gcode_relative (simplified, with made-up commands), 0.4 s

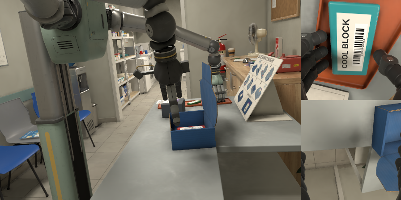R 457 -336 204, 5 27 -96, -13 96 26, 126, tips 0 -75 145, 23 73 147, 0 74 146, -23 74 147. L 638 456 27, 0 1 -100, -30 95 1, 64, tips 0 41 145, 23 -40 147, 0 -40 147, -23 -40 147. Base. Camera 523 -1057 393, -18 96 -22, 98 16 -10

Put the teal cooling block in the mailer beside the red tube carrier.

T1 G91 G1 X-0.4 Y0.3 Z0.3
T2 G91 G1 X-8.1 Y-1.2 Z-6.1 A0.1 B0.0 C2.4 S64.8
